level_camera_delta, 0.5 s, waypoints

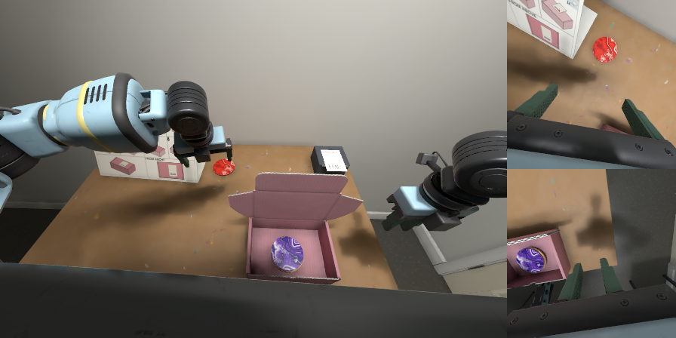R 327 390 163, 0 100 0, 100 0 -1, 30. L -131 372 349, -7 95 30, 98 1 20, 110. Base. Camera 1373, 0 76 64, 100 0 0

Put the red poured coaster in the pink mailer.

R500500500 L500580600508490501500 B500500500
